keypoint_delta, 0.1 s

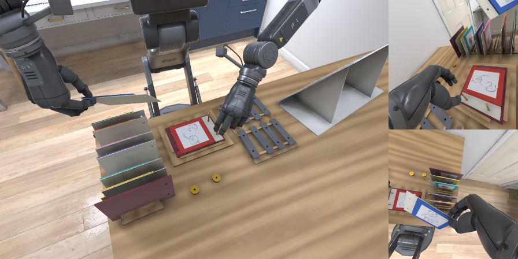R -237 311 335, 16 82 55, 4 55 -83, 0, tips 14 40 124, 23 54 125, 5 54 125, -10 43 56, -22 42 51. L 82 481 397, -24 97 -7, 34 16 93, 33, tips 15 -23 124, 24 -70 126, 6 -71 125, -10 -40 66, -22 -39 59. Base. Camera 556, 0 79 62, 100 0 0

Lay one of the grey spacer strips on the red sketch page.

R499507497506490509505492511t502523490i497487495m500490495r500500500l500500500 L506501497500498490505503519t501487497i499506498m500506498r500500498l501499498 B500500500
